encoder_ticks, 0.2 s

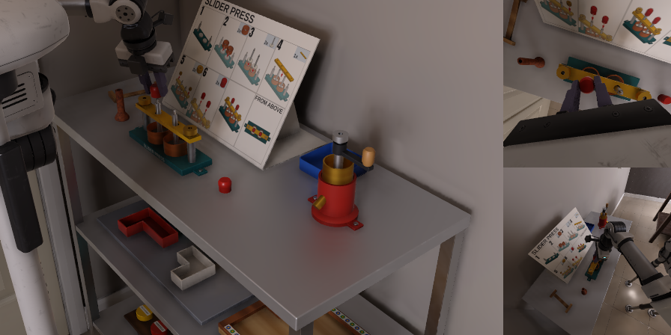R joints -79 109 69 132 79 86 -73, 625 56 141, 31 8 -95, 26 -97 1, 26. Torso joints 596. Base. Camera -301 -924 745, 68 52 -52, 61 -79 -1
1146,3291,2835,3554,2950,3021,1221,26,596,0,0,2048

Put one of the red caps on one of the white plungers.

1147,3285,2854,3564,2968,3010,1213,0,596,0,0,2048
